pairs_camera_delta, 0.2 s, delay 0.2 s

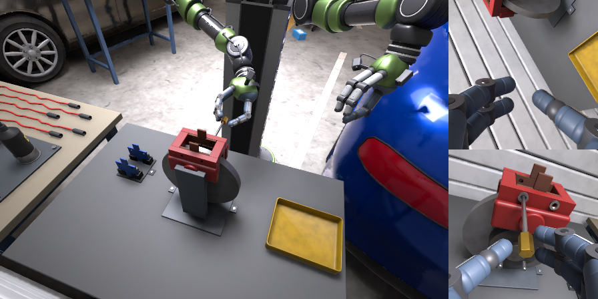R 6 -87 653, -46 81 -36, -85 -52 -9, 21, tips 0 -19 146, 12 19 146, -12 19 146. L 270 -81 504, -70 71 8, 56 48 67, 17, tips 0 18 145, 12 -16 146, -12 -16 146. Base. Camera 675, 3 -67 -74

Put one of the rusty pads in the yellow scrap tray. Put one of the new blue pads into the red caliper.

R: position x=-4 y=-23 z=-29 rotation rx=+1.8 ry=+0.6 rz=+0.6 grip=+1 thumb thumb_x=+0 thumb_y=+0 thumb_z=+0 index index_x=+0 index_y=+0 index_z=+0 middle middle_x=+0 middle_y=+0 middle_z=+0 | L: position x=-43 y=+5 z=+3 rotation rx=-6.3 ry=+16.3 rz=+8.0 grip=+1 thumb thumb_x=+0 thumb_y=+0 thumb_z=+0 index index_x=+0 index_y=-1 index_z=+0 middle middle_x=+0 middle_y=-1 middle_z=+0 | base forward=+0 left=+0 turn_left=+0.0
